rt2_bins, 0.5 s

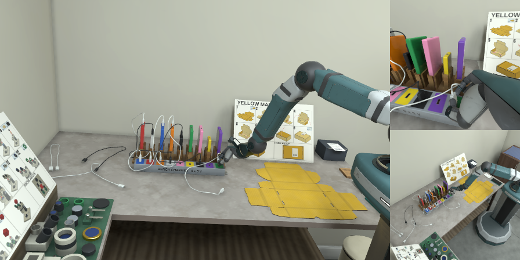R 453 -551 47, 62 -6 -78, -15 -99 -4, 3, tips 19 35 107, 18 61 108, 7 45 62. Base. Camera 695 742 707, -9 -93 -37, -99 6 10

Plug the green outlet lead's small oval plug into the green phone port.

0 122 128 128 128 128 128 254 128 128 128 128 128 128 128 128 128 128 128 128
